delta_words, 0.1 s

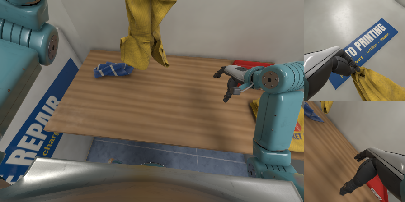R 285 396 315, 0 100 9, -5 -9 100, 96, tips 15 -12 123, 21 106 124, 4 106 125. L -20 -35 406, 31 66 68, -28 75 -60, 0, tips 5 -49 121, 20 -41 122, 4 -64 126. Base. Head 5 58. Camera 569, 0 85 53, 100 0 0

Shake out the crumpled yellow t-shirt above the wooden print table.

R left 1t500500501i500500500m500500500 L right 1 up 17 near 1 tipaway 2 tipright 1t514472484i498513492m500514494 B500500500
